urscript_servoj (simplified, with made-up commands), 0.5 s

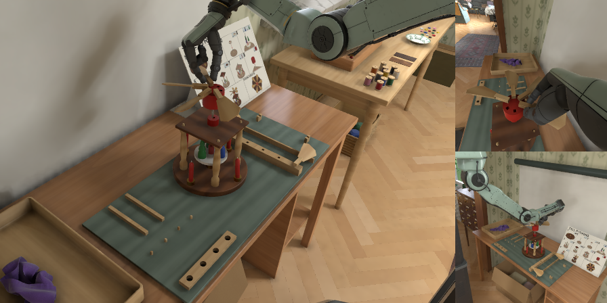R joints 7 43 58 40 -106 -50, 670 67 313, -42 12 -90, 46 89 -9, 2, tips 20 41 148, 22 70 150, 8 54 76, -13 52 67. Torso joints 828. Base. Camera 30 777 821, 48 -62 -62, -75 -66 8
servoj([0.1217, 0.7577, 1.0057, 0.7028, -1.8538, -0.8768])
rq_move(251)
set_thumb([0.020, 0.041, 0.148])
set_index([0.022, 0.070, 0.150])
set_middle([0.008, 0.054, 0.076])
set_ring([-0.013, 0.052, 0.067])
set_torso([0.828])
set_base([0.000, 0.000, 0.0000])

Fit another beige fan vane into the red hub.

servoj([0.1216, 0.7581, 1.0046, 0.7025, -1.8526, -0.8770])
rq_move(239)
set_thumb([0.020, 0.037, 0.148])
set_index([0.021, 0.073, 0.150])
set_middle([0.008, 0.054, 0.077])
set_ring([-0.013, 0.051, 0.068])
set_base([0.000, 0.000, -0.0001])
